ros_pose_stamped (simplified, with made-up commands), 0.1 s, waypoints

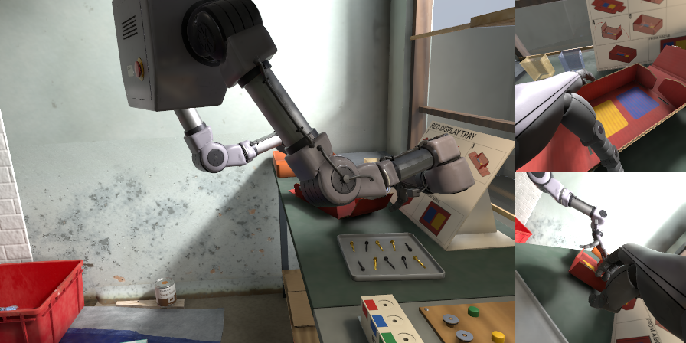R 501 -205 92, 7 53 -85, 12 84 53, 35, tips 15 21 124, 23 71 125, 5 72 125, -11 40 65, -27 38 59. L 540 97 49, -13 -44 -89, -95 31 -1, 96, tips 15 38 106, 29 -132 104, 5 -133 105, -19 -133 101, -45 -127 79. Base. Camera -312 -893 450, 49 84 -25, 85 -52 -5
right_pose: {position: {x: 0.5014, y: -0.2046, z: 0.0925}, orientation: {x: 0.067, y: 0.958, z: 0.277, w: 0.019}}
right_gripper: {position: 0.0354}
right_thumb: {thumb_x: 0.0151, thumb_y: 0.0213, thumb_z: 0.1239}
right_index: {index_x: 0.0227, index_y: 0.0714, index_z: 0.1251}
right_middle: {middle_x: 0.0050, middle_y: 0.0719, middle_z: 0.1248}
right_ring: {ring_x: -0.0113, ring_y: 0.0403, ring_z: 0.0653}
right_little: {little_x: -0.0270, little_y: 0.0375, little_z: 0.0587}
left_pose: {position: {x: 0.5397, y: 0.0973, z: 0.0491}, orientation: {x: 0.571, y: -0.787, z: 0.141, w: 0.187}}
left_gripper: {position: 0.0960}
left_thumb: {thumb_x: 0.0152, thumb_y: 0.0380, thumb_z: 0.1064}
left_index: {index_x: 0.0290, index_y: -0.1320, index_z: 0.1039}
left_middle: {middle_x: 0.0050, middle_y: -0.1333, middle_z: 0.1049}
left_ring: {ring_x: -0.0190, ring_y: -0.1332, ring_z: 0.1013}
left_little: {little_x: -0.0454, little_y: -0.1270, little_z: 0.0786}
base: {forward: 0.0000, left: 0.0000, turn_left: 0.000}

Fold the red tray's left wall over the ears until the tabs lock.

right_pose: {position: {x: 0.4998, y: -0.2011, z: 0.0695}, orientation: {x: 0.072, y: 0.958, z: 0.276, w: 0.020}}
right_gripper: {position: 0.0401}
right_thumb: {thumb_x: 0.0151, thumb_y: 0.0191, thumb_z: 0.1240}
right_index: {index_x: 0.0228, index_y: 0.0741, index_z: 0.1251}
right_middle: {middle_x: 0.0050, middle_y: 0.0735, middle_z: 0.1251}
right_ring: {ring_x: -0.0113, ring_y: 0.0402, ring_z: 0.0654}
right_little: {little_x: -0.0270, little_y: 0.0380, little_z: 0.0599}
left_pose: {position: {x: 0.5322, y: 0.0951, z: 0.0347}, orientation: {x: 0.563, y: -0.788, z: 0.152, w: 0.199}}
left_thumb: {thumb_x: 0.0071, thumb_y: 0.0320, thumb_z: 0.1103}
left_index: {index_x: 0.0289, index_y: -0.1321, index_z: 0.1044}
left_middle: {middle_x: 0.0050, middle_y: -0.1332, middle_z: 0.1055}
left_ring: {ring_x: -0.0190, ring_y: -0.1330, ring_z: 0.1013}
left_little: {little_x: -0.0451, little_y: -0.1244, little_z: 0.0810}
base: {forward: 0.0001, left: 0.0000, turn_left: 0.000}
